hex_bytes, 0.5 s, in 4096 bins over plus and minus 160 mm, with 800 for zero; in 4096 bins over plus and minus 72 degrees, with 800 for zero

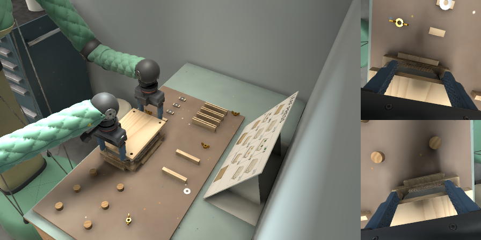R -215 794 664, -1 100 -2, -87 0 50, 81. L -96 793 872, 1 100 2, 87 0 -50, 80. Base. Camera 888, 2 69 73, 100 -3 0

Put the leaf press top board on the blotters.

7FD81481880080080044E8027EE819800800800456800800800
